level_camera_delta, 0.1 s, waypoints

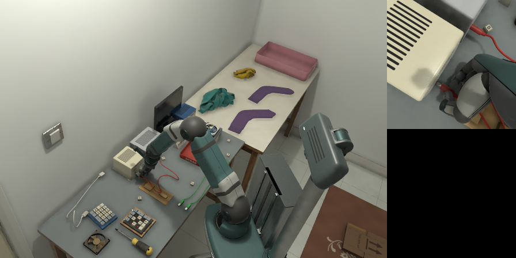R -135 1356 1086, -52 79 -33, 42 57 70, 1, tips 19 33 107, 19 54 108, 7 45 64. Base. Camera 1388, 7 68 73, 99 -10 0

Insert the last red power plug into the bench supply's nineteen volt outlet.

R496500502500501501499t500502499i502493495m500500500 B500500500
